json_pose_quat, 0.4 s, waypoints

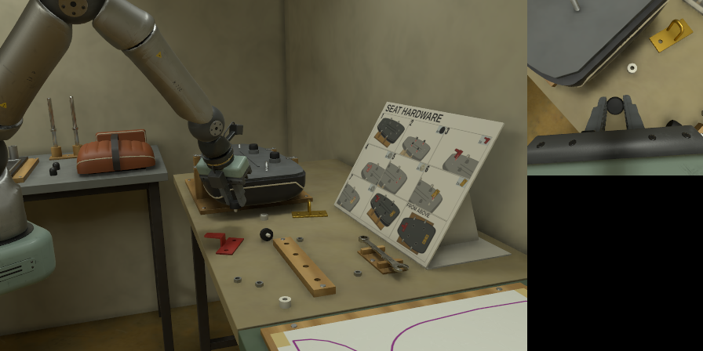R 518 -203 68, 45 14 -88, 30 -95 0, 24. Base. Camera -273 -1050 418, 70 67 -25, 68 -73 -4
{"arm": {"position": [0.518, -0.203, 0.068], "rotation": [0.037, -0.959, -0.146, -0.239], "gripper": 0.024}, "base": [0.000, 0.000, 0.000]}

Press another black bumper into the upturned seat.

{"arm": {"position": [0.526, -0.152, 0.159], "rotation": [0.033, -0.963, -0.125, -0.237], "gripper": 0.000}}
